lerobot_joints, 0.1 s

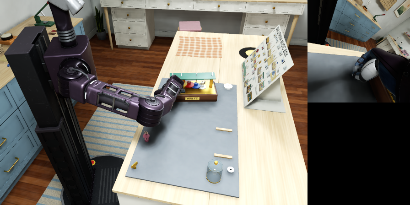R joints 79 30 -97 96 112 -60 -66, 417 -1 901, 0 0 -100, -53 85 0, 18, tips 13 24 104, 18 53 106, 3 55 105, -10 48 102, -23 50 92. Torso joints 682. Base. Camera 346 -948 1704, 3 77 -64, 100 -8 -5
{"j1.pos": 78.7, "j2.pos": 29.9, "j3.pos": -96.7, "j4.pos": 96.1, "j5.pos": 112.0, "j6.pos": -60.2, "j7.pos": -66.3, "grip.pos": 22, "thumb_x.pos": 12.9, "thumb_y.pos": 23.6, "thumb_z.pos": 103.9, "index_x.pos": 17.6, "index_y.pos": 52.7, "index_z.pos": 105.6, "middle_x.pos": 3.2, "middle_y.pos": 55.3, "middle_z.pos": 105.0, "ring_x.pos": -10.5, "ring_y.pos": 48.4, "ring_z.pos": 102.1, "little_x.pos": -23.1, "little_y.pos": 50.0, "little_z.pos": 92.0, "t1.pos": 682.5, "forward.pos": 0.0, "left.pos": 0.0, "turn_left.pos": 0.0}

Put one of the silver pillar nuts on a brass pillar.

{"j1.pos": 78.7, "j2.pos": 29.9, "j3.pos": -96.7, "j4.pos": 96.2, "j5.pos": 112.0, "j6.pos": -60.2, "j7.pos": -66.3, "grip.pos": 3, "thumb_x.pos": 13.8, "thumb_y.pos": 32.6, "thumb_z.pos": 101.7, "index_x.pos": 17.1, "index_y.pos": 46.3, "index_z.pos": 103.6, "middle_x.pos": 3.4, "middle_y.pos": 52.9, "middle_z.pos": 104.2, "ring_x.pos": -10.5, "ring_y.pos": 48.3, "ring_z.pos": 102.1, "little_x.pos": -23.0, "little_y.pos": 49.9, "little_z.pos": 92.0, "t1.pos": 682.5, "forward.pos": 0.1, "left.pos": 0.2, "turn_left.pos": 0.0}
